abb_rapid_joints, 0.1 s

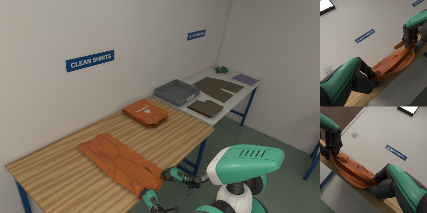R joints 44 60 -75 126 -51 -48 103, 508 -91 820, 73 25 -64, 60 21 77, 0, tips 16 38 125, 21 53 126, 3 52 128, -12 47 122, -28 49 110. L joints 31 56 -61 128 -47 -43 93, 501 78 820, 71 -25 -66, -61 24 -75, 0, tips 15 -36 125, 21 -51 126, 6 -50 127, -13 -47 122, -28 -49 110. Torso joints 181. Base. Camera -21 806 1964, 49 -71 -51, -77 -62 11
T_ROB_R: MoveAbsJ [44.3,60.1,-75.0,126.5,-50.6,-48.4,103.3], vmax, fine, tool0;
T_ROB_R: g_MoveTo 0.0;
T_ROB_R: Set_thumb [15.7,38.2,124.9];
T_ROB_R: Set_index [21.0,52.6,126.3];
T_ROB_R: Set_middle [3.4,51.7,127.8];
T_ROB_R: Set_ring [-12.3,47.3,122.1];
T_ROB_R: Set_little [-27.6,48.8,109.6];
T_ROB_L: MoveAbsJ [31.2,56.2,-61.1,127.6,-47.4,-43.2,92.8], vmax, fine, tool0;
T_ROB_L: g_MoveTo 0.0;
T_ROB_L: Set_thumb [15.0,-35.5,125.0];
T_ROB_L: Set_index [20.8,-51.0,125.8];
T_ROB_L: Set_middle [6.3,-50.1,127.2];
T_ROB_L: Set_ring [-12.7,-47.4,122.0];
T_ROB_L: Set_little [-27.9,-48.7,109.6];
Set_torso [180.6];
Set_base [0.0,0.0,0.0];

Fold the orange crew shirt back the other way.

T_ROB_R: MoveAbsJ [44.5,60.0,-74.9,126.4,-50.2,-48.2,103.1], vmax, fine, tool0;
T_ROB_R: Set_thumb [16.7,50.2,118.9];
T_ROB_R: Set_index [21.0,50.6,124.3];
T_ROB_R: Set_middle [3.4,54.7,124.8];
T_ROB_R: Set_ring [-13.3,54.3,122.1];
T_ROB_R: Set_little [-30.6,59.8,111.6];
T_ROB_L: MoveAbsJ [31.5,56.1,-61.1,127.7,-46.8,-43.3,92.4], vmax, fine, tool0;
T_ROB_L: Set_thumb [17.0,-49.6,119.0];
T_ROB_L: Set_index [20.8,-50.0,124.8];
T_ROB_L: Set_middle [4.3,-54.1,125.2];
T_ROB_L: Set_ring [-12.7,-55.4,123.0];
T_ROB_L: Set_little [-31.0,-59.7,111.6];
